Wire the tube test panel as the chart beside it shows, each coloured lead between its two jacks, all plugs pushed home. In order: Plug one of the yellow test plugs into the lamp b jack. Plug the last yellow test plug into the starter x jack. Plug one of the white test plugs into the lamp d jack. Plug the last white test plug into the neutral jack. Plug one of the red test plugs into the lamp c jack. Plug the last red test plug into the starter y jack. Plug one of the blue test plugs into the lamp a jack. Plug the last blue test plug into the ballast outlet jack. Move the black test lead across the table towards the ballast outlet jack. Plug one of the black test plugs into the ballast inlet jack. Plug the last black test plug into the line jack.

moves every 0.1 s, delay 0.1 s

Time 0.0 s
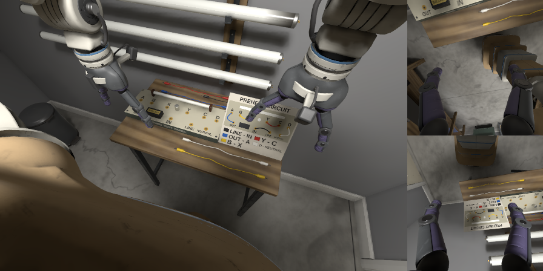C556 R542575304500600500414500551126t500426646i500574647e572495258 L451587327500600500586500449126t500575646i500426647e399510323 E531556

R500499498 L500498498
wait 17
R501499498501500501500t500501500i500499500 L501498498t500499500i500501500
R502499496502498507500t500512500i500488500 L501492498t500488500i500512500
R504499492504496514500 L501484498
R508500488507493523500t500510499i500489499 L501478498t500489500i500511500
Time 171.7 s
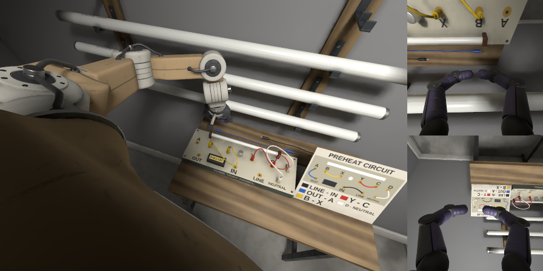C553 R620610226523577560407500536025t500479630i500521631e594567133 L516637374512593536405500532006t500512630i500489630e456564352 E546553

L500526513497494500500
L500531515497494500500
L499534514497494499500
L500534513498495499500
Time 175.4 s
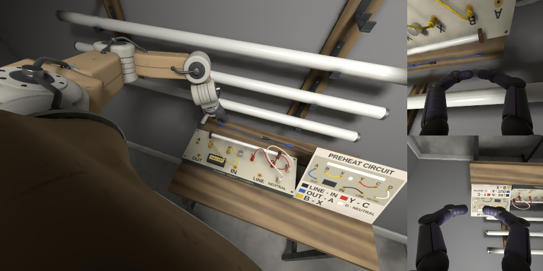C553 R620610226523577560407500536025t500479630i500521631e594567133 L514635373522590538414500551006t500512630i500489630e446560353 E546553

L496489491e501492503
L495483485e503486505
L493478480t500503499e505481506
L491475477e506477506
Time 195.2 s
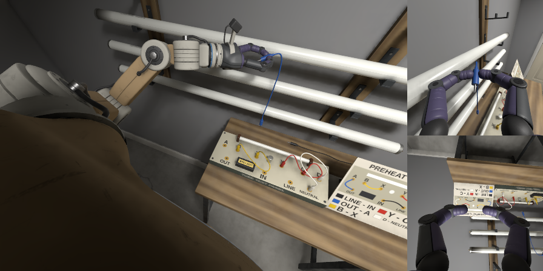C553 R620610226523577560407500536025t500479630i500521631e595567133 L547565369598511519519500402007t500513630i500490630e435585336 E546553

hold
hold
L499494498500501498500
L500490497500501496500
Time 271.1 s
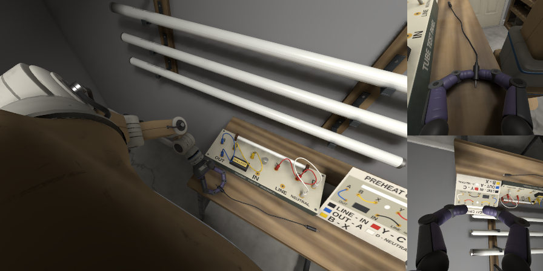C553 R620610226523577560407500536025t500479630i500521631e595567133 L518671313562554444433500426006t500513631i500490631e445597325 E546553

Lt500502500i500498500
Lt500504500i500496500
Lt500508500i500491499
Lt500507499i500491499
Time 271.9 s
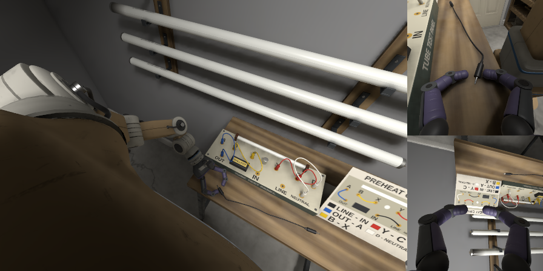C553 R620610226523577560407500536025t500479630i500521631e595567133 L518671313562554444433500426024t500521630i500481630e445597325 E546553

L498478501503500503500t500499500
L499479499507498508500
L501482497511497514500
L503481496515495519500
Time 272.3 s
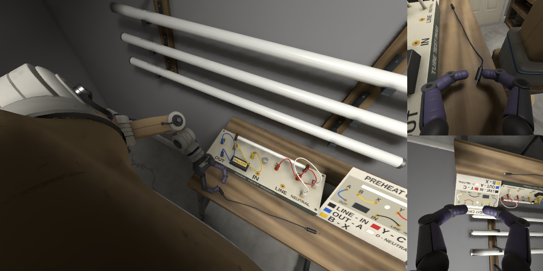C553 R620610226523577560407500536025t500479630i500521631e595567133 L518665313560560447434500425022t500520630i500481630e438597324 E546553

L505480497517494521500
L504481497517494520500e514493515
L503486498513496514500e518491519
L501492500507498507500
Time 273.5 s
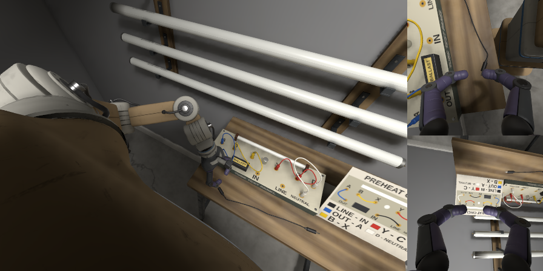C553 R620612231527577557410500543028t500477630i500522631e598566137 L519652318539589478434510426024t500520630i500480631e439590332 E546553

R496516529499516501500e523520552 L488460544526529492500e483458528
R495518529499516501500e521518558 L486461541528531492500
R495518527499514501500e519508557 L486464536528532493500
R495516524499513501500e520495553 L486466533528533495500
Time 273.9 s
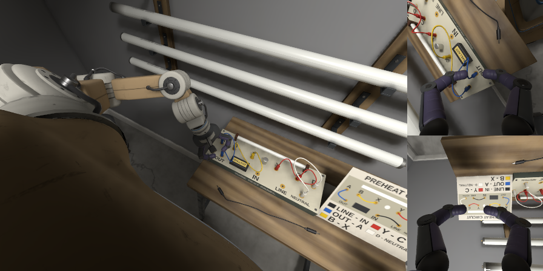C553 R619619242538579549422499562029t500477630i500522631e608573156 L514637335544590495414540468025t500521630i500480631e432574343 E546553

R494518521499513501500e520485553 L485468529529534496500
R494519519498513501500e519479556 L485471522528533497500
R494522518498514500500e514476564 L485473518528534498500
R492525519499516500500e507476572 L485475514528534499500
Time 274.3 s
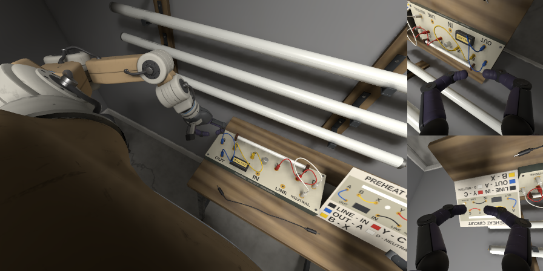C553 R618627251545580540434499575029t500477630i500522631e616569177 L509624347549587509415545528025t500521630i500480631e422563345 E546553

R490531520499518500500e495479581 L485477510529534499500
R489536521499521500500e482490581 L485477507528533500500
R486542520499524499500e466505577 L486479504527531501500
R483547520500525499500e454515569 L487481501526530501500
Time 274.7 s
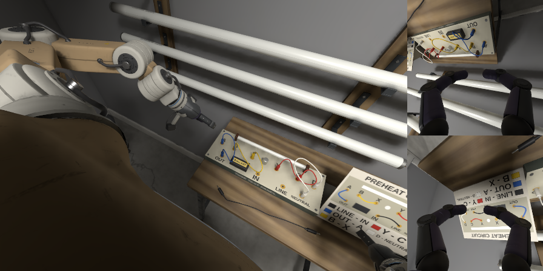C553 R615641260554579527456500590029t500477630i500522631e615561207 L503615351556581517441524577025t500521630i500480631e411549342 E546553

R483541516500521499500e455516552 L490485498521524500500
R487528509500515500500e466512532 L493489498514516500500
R492515503500508501500e481506516 L497493498507509500500
hold
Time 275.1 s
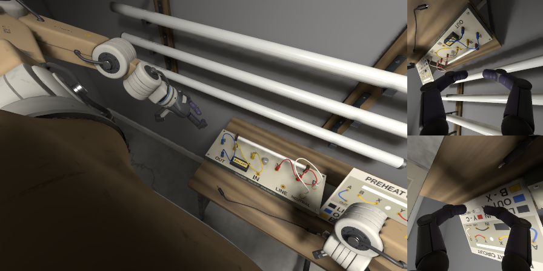C553 R610656265561578511481500598029t500477630i500522631e598567229 L500610351561577521466501594025t500521630i500480631e406533339 E546553

hold
hold
hold
R499499498
L499499498
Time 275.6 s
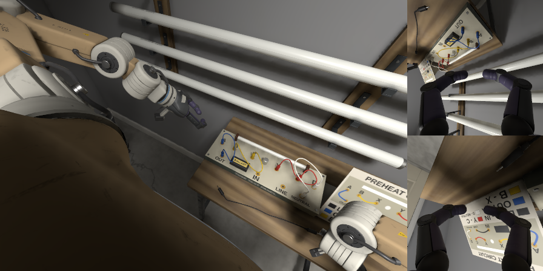C553 R609656266561579511482500598029t500477630i500522631e596567230 L500610352561577520468500595025t500521630i500480631e406531339 E546553

R499500497 L500499497
hold
R500499498
hold
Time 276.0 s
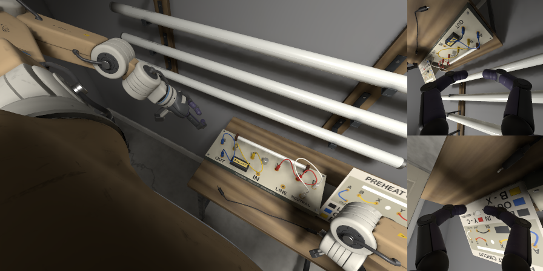C553 R609657265561579511482500598029t500477630i500522631e597567230 L500610351561577520468500595025t500521630i500480631e406532339 E546553

hold
B499503500
B497513500
B493526500
B490536500
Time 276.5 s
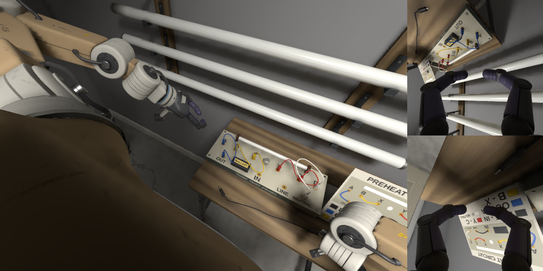C553 R608657266560579511482500598029t500477630i500522631e596567231 L499609352561577521468500595025t500521630i500480631e406532339 E546553

B489539500
B490535500
B493526500
B496513500
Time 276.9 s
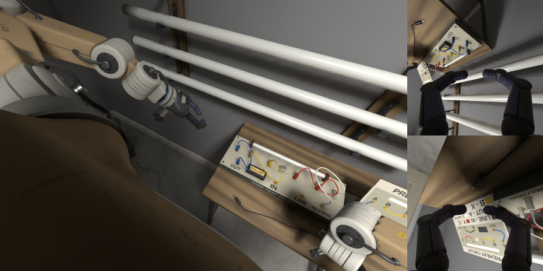C553 R610656265561579511482500598029t500477630i500522631e599567229 L500610351561576520468501595025t500521630i500480631e408531337 E546553

hold
hold
hold
hold
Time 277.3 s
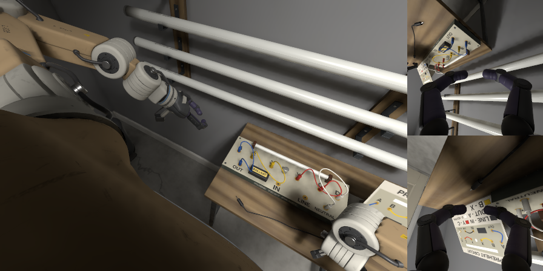C553 R609657265560579511482500598029t500477630i500522631e597567230 L500610351561577520468500595025t500521630i500480631e406532339 E546553

hold
hold
hold
hold
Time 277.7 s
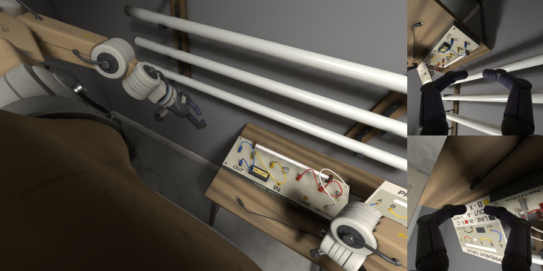C553 R609657265561579511482500598029t500477630i500522631e597567230 L500610351561577520468500595025t500521630i500480631e406532339 E546553

hold
hold
E493501
E472503
E441506
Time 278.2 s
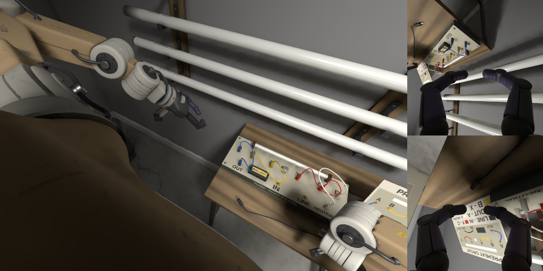C553 R609657267560579512481500598029t500477630i500522631e597567231 L498610351561577521467500594025t500521630i500480631e405532338 E545553

E407509
E377511
E356513
E347514
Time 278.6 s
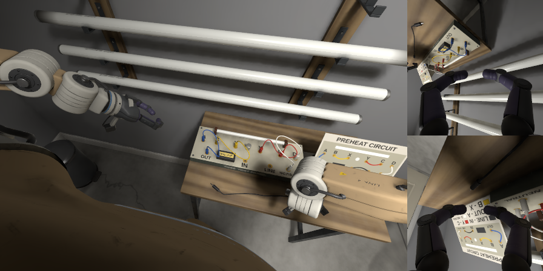C555 R589656305552579533446500584029t500477630i500522631e590567267 L455609343549577542434500576025t500521630i500480631e373531296 E524555

E351514
E369512
E396510
E432506
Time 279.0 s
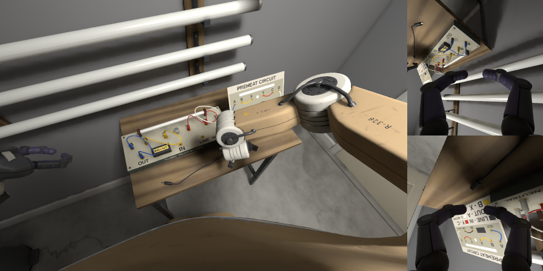C558 R532655343524579557408500539029t500477630i500522631e555566313 L401608298516577562403500525025t500521630i500480631e360530213 E489558

hold
hold
hold
hold
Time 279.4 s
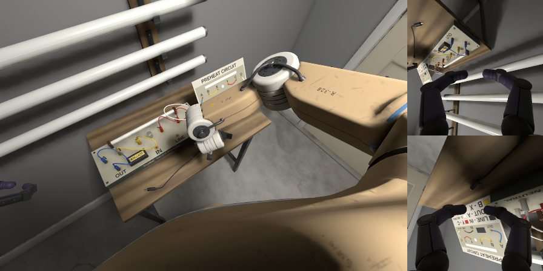C559 R513655347514579560403500522029t500477630i500522631e540565321 L391608280505577564400500508025t500521630i500480631e365530189 E479559

hold
hold
R502507501
R502516503
R502524504499501501500
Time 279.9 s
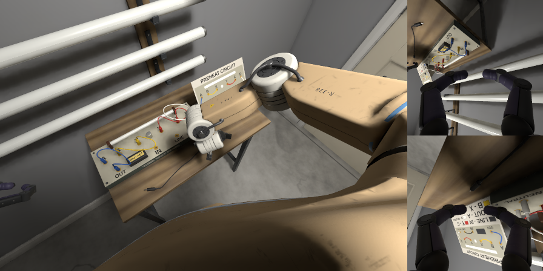C559 R513657347514579560402500522029t500477630i500522631e540566321 L391608280505577564400500508025t500521630i500480631e365530189 E479559

R501526505
R502525503
R501519501
R501512500
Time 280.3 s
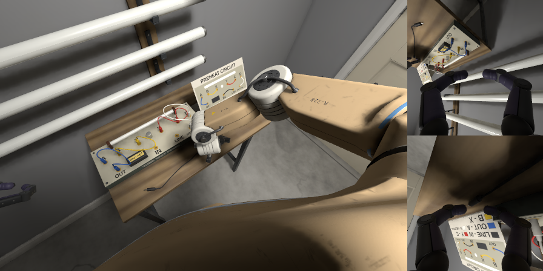C559 R513667349514579559403500523029t500477630i500522631e540571318 L391608280505577564400500508025t500521630i500480631e365530189 E479559

R501508500
R501504500
hold
hold
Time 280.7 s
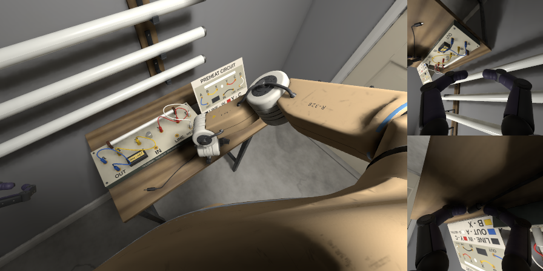C559 R513670350514579559403500523028t500477629i500522630e539573317 L391608280505577564400500508025t500521630i500480631e365530189 E479559

Rt500506501i500496501
hold
R502501499i500495501
Rt500502500i500495500
Rt500501500i500495500
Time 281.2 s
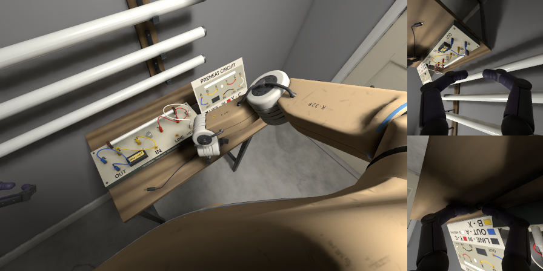C559 R513670350514579559403500523020t500482630i500519630e539573317 L391608280505577564400500508025t500521630i500480631e365530189 E479559

Rt500502500i500495500
Rt500502501i500496501
Rt500503501i500496501
Rt500503501i500496501
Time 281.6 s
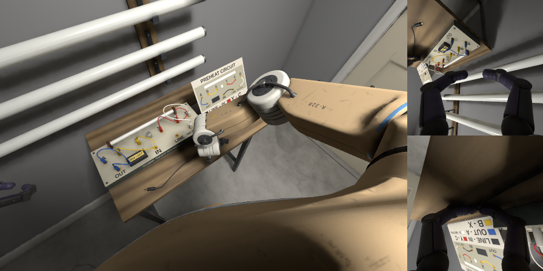C559 R513670350514579559403500523013t500484629i500514630e540573317 L391608280505577564400500508025t500521630i500480631e365530189 E479559

Rt500503501i500495501
Rt500500499i500498499
Rt500502498i500495497
Rt500504497i500492495
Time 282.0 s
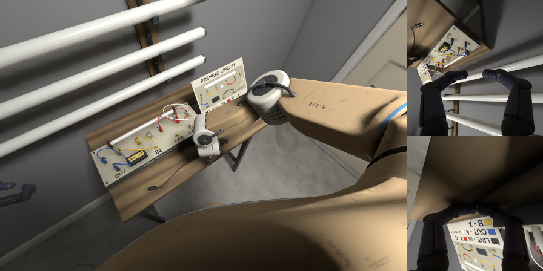C559 R513670350514579559403500523009t500486630i500512631e540573317 L391608280505577564400500508025t500521630i500480631e365530189 E479559

Ri500493496
Rt500505499i500493497
hold
hold
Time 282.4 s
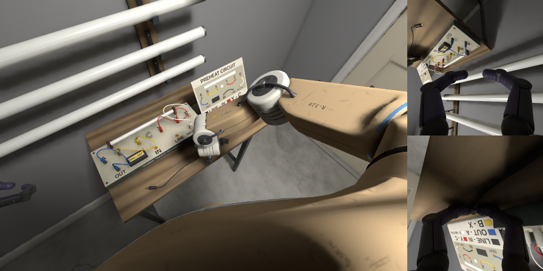C559 R513671350514579559403500523007t500486628i500510629e539573317 L391608280505577564400500508025t500521630i500480631e365530189 E479559

R501492498t500509496i500487493
R499483497498502502500t500514492i500480487
R494476492494507507500e507483513
R488474485489512513500t500514491i500479486e512480516
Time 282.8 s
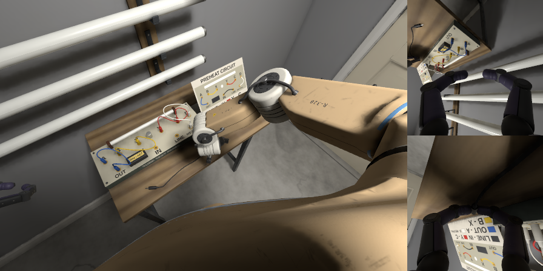C559 R513668349513580558403499524007t500487629i500510629e541571318 L391608280505577564400500508025t500521630i500480631e365530189 E479559

R483472481484516518500t500515490i500478485e519480517
R478470480480519522500t500516489i500477484e525483516
R474474481479521524500e527487513
R472479482480521525500
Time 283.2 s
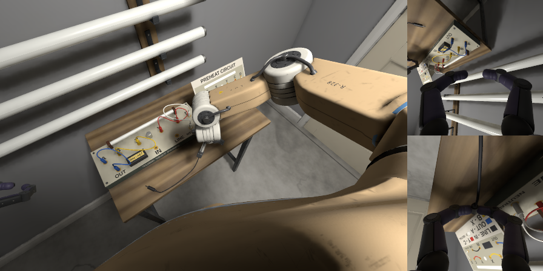C559 R505657342503592539412484545006t500487630i500510630e548564325 L391608280505577564400500508025t500521630i500480631e365530189 E479559

R470484485480521525500
R469489487480522525500
R467493489480522526500
R464495490481522527500
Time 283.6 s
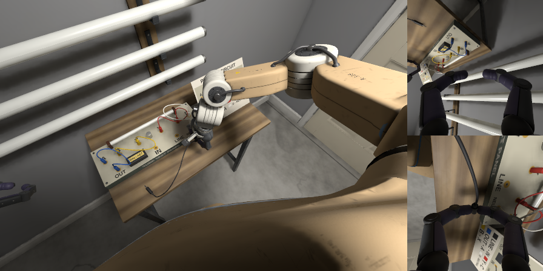C559 R493651335479597515437475573006t500487630i500510630e558564327 L391608280505577564400500508025t500521630i500480631e365530189 E479559

R462498492482523527500
R460499494483524527500e512526486
R459500497483524527500
R458501499484523526500
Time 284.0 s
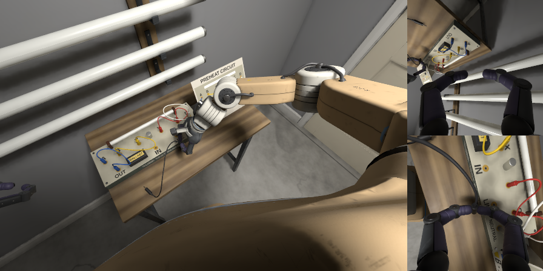C559 R476650331449586504473480594006t500487630i500510630e564573323 L390608280505577564400500508025t500521630i500480631e365530189 E479559

R458503500486523525500
R460503501488522523500
R467503501490518519500
R475503501493513514500
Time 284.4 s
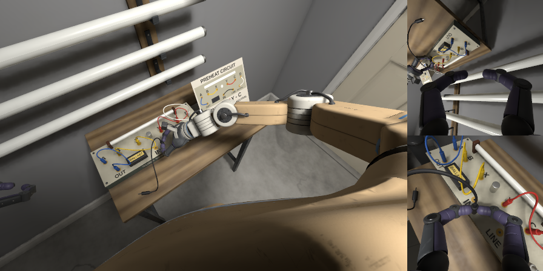C559 R458651332425566508508497600006t500487630i500510630e562585314 L390608280505577564400500508025t500521630i500480631e365530189 E479559

R487501501497508508500t500516489i500475482
R496500500t500515490i500477484
R501499500500501501500t500513492i500479487
R501499499t500510494i500484491
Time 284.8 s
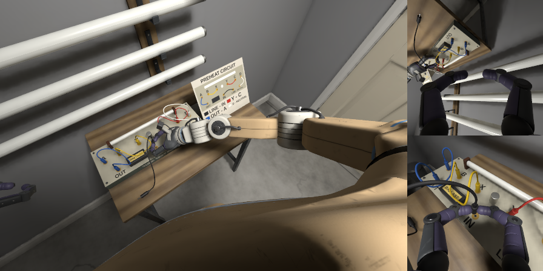C559 R451652332419557513520505598006t500487630i500510630e558590308 L391608280505577564400500508025t500521630i500480631e365530189 E479559

Rt500508495i500487493
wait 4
R501498500
hold
hold
hold
R501500499502499499500
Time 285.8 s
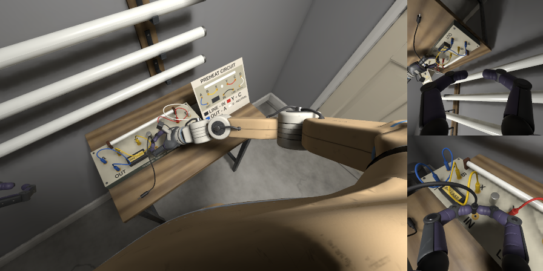C559 R451652332419557513520506598006t500487630i500510631e558590308 L391608280505577564400500508025t500521630i500480631e365530189 E479559

R501501499504497498500
R501502500505496498500
R501502500505496498500
R501502500504497498500
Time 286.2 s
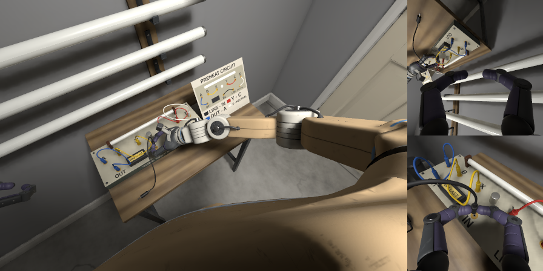C559 R451653333419558513516500599006t500487630i500510631e558590309 L391608280505577564400500508025t500521630i500480631e365530189 E479559

R501503500504497498500
R501506500
R501507499501499499500e494498500
R502505499
